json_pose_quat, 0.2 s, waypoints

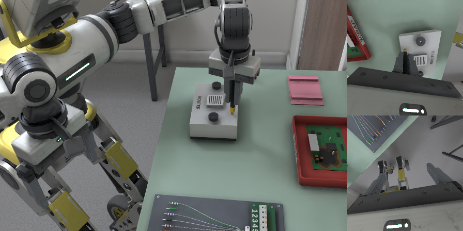R 301 -221 213, 0 0 -100, 0 -100 0, 110. L 394 223 111, 1 0 -100, -99 -10 -1, 12. Base. Camera 733 -459 725, -46 60 -66, 82 56 -7
{"right": {"position": [0.301, -0.221, 0.213], "rotation": [0.000, -1.000, 0.000, 0.000], "gripper": 0.110}, "left": {"position": [0.394, 0.223, 0.111], "rotation": [0.001, -0.742, 0.670, -0.003], "gripper": 0.012}, "base": [0.000, 0.000, 0.000]}

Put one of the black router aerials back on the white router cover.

{"left": {"position": [0.394, 0.224, 0.104], "gripper": 0.008}}
